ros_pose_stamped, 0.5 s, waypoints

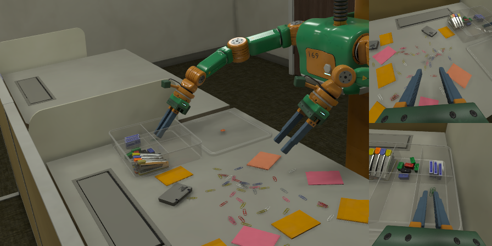R 630 -220 26, 68 -2 -73, -7 -100 -3, 15. L 463 231 113, 63 -26 -73, -32 -95 7, 45. Camera 1131 1105 668, -38 -84 -40, -89 45 -10
right_pose: {position: {x: 0.6300, y: -0.2200, z: 0.0260}, orientation: {x: -0.930, y: 0.036, z: -0.366, w: 0.001}}
right_gripper: {position: 0.0148}
left_pose: {position: {x: 0.4630, y: 0.2313, z: 0.1133}, orientation: {x: 0.920, y: -0.137, z: 0.356, w: 0.089}}
left_gripper: {position: 0.0453}

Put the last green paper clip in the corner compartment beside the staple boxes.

right_pose: {position: {x: 0.6075, y: -0.2172, z: 0.1053}, orientation: {x: -0.931, y: 0.025, z: -0.364, w: 0.007}}
right_gripper: {position: 0.0178}
left_pose: {position: {x: 0.4629, y: 0.2312, z: 0.1134}, orientation: {x: 0.920, y: -0.137, z: 0.356, w: 0.089}}
